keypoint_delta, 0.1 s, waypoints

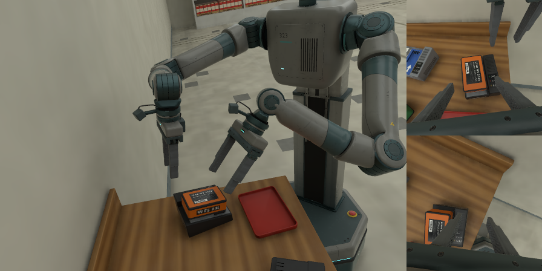R -186 528 744, -17 98 -6, -35 0 94, 63. L -36 547 687, -63 74 -23, -34 0 94, 103. Camera 684, -8 50 86, 99 16 0

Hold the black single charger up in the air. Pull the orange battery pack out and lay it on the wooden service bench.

R499531466500500498500501498 L485520493502499501500500501
